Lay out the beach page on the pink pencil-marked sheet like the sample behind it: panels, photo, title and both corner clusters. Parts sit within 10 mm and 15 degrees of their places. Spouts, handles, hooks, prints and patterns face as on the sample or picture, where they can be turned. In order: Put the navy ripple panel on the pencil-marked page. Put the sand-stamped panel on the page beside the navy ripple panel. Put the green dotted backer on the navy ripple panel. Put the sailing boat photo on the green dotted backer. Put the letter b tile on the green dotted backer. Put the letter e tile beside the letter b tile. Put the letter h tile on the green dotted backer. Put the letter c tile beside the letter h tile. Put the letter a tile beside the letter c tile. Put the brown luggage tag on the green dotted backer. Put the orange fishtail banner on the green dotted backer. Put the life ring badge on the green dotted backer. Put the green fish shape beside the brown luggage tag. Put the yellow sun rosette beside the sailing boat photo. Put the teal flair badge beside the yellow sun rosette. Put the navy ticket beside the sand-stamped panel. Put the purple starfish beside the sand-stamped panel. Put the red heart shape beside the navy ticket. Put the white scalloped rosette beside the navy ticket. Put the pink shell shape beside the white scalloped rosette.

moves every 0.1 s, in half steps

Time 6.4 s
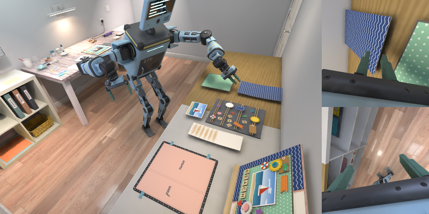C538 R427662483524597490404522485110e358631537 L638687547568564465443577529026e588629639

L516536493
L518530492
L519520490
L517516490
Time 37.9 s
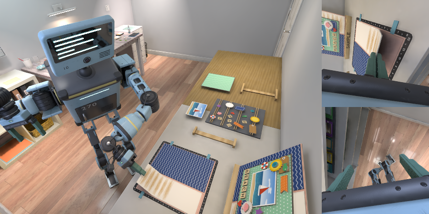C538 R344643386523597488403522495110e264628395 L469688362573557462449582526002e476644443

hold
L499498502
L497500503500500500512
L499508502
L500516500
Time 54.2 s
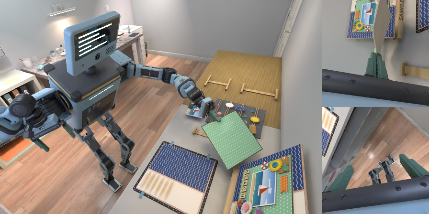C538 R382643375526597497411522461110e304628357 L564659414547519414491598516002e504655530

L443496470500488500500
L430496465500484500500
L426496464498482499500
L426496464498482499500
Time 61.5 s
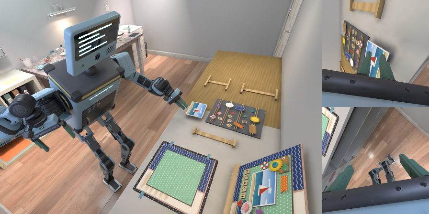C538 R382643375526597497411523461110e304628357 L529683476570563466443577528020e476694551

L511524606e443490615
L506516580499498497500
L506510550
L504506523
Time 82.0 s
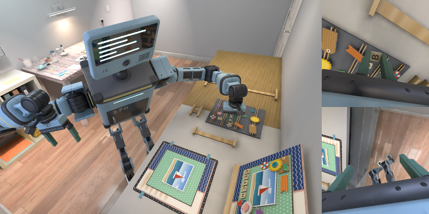C538 R388643376522597486403522504110e310628393 L587685437501600499403501523024e573645512

L385494449501510503500
L387494450500510500500
L387498450500510500500
L389500450499508502500e500518431
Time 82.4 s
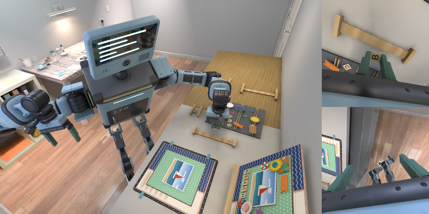C538 R388643376522597486403522504110e310628393 L562684426501600500404501530024e574650501

L387500450499510502500e501500429
L387502450499510502500e499486422
L387504450499510502500e495484416
L388506452499510502500e488488409
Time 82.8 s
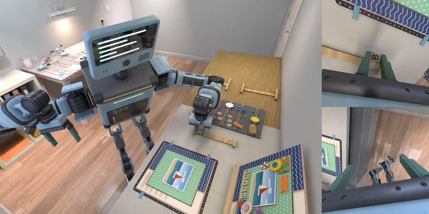C538 R388643376522597486403522504110e310628393 L538685415500600500407501536024e573649484

L388508452500510500500e478494400
L389510450500510500500e471494397
L389510450499510502500e462498398
L394512453499508502500e459488405
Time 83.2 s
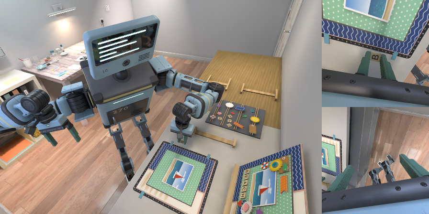C538 R388643376522597486403522504110e310628393 L514687404500600500410500543024e567647462

L403512456499508502500e454486412
L427508468500506500500
L454506479500504500500
L478504491
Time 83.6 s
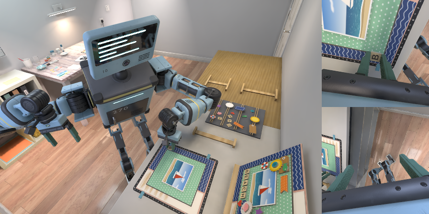C538 R388643376522597486403522504110e310628393 L500689398500600500412500547024e558646447

hold
L500500500
hold
hold
L501512498
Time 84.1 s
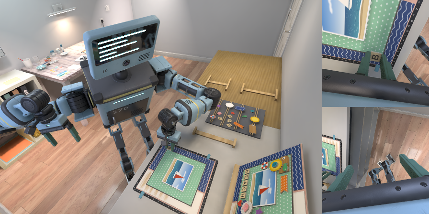C538 R388643376522597486403522504110e310628393 L499689398500600500412500547024e558646447

L501524498
L502532501499498502500
L502534501
L500528500500498500500
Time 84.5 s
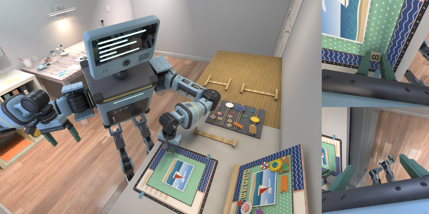C538 R388643376522597486403522504110e310628393 L500696398500600500411500546024e558650448

L500520500
L500514500
L501512498
L500508500
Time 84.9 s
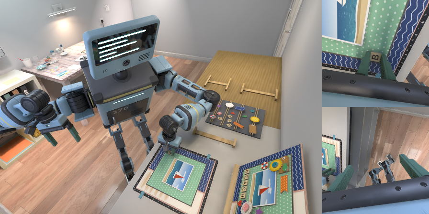C538 R388643376522597486403522504110e310628393 L500699398500600500411500545024e558652448

hold
L500500500
hold
L500500500500500500510
L500500500500500500505
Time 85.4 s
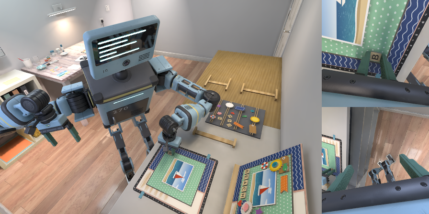C538 R388643376522597486403522504110e310628393 L500699398500600500411500545031e558652448

hold
hold
hold
hold
L500484500
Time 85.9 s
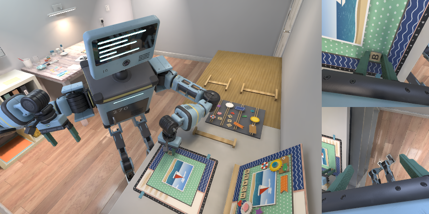C538 R388643376522597486403522504110e310628393 L500699398500600500411500545029e558652448

L502466501
L513448510500504500500
L534440522500508500500
L563450541500516500500
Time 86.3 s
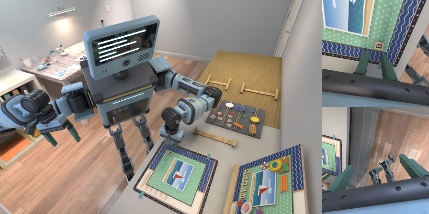C538 R388643376522597486403523504110e310628393 L505687401500600499413500549029e561647450

L585468556500522500500e551472586
L595480563500524500500
L598482566500524500500
L597486565503524499500
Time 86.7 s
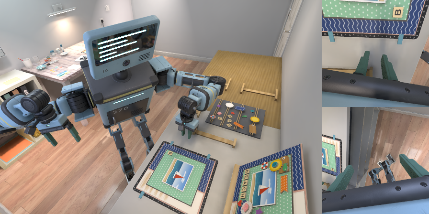C538 R388643376522597486403523504110e310628393 L525683415500600499423500564029e571643472

L597488565503524499500
L599490564500524500500
L599494564500524500500
L598498566501526498500
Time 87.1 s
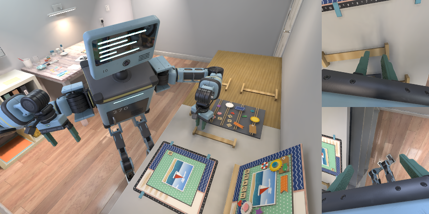C538 R388643376522597486403523504110e310628393 L547681429500600500436500577029e575640497

L598500566501526498500
L599502564500524500500
L599506564500524500500
L599510564500526500500
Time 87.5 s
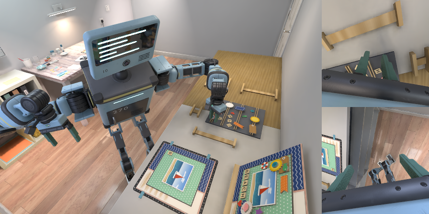C538 R388643376522597486403523504110e310628393 L568682443500600499451500587029e572636518

L597512563501526498500
L597514563501524498500
L597516565500524500500
L592520561500524500500
